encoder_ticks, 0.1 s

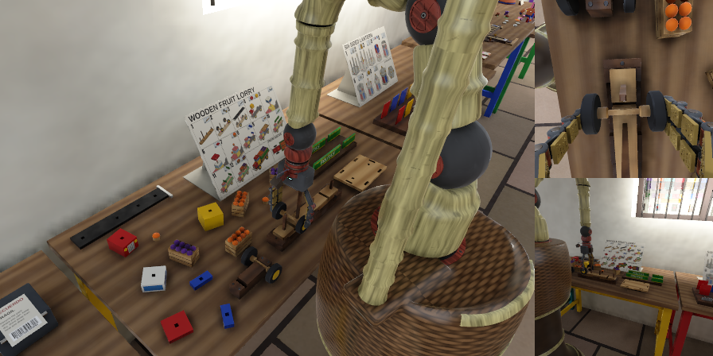R joints -3 21 46 111 -4 2 82, 398 22 83, 0 0 -100, 96 28 0, 103. Torso joints 383. Base. Camera -237 570 871, 64 -46 -62, -55 -83 4
2009,2288,2566,3308,1998,2076,2976,103,383,0,0,2048

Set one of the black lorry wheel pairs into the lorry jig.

2008,2275,2617,3268,1951,2072,3024,93,383,0,0,2048
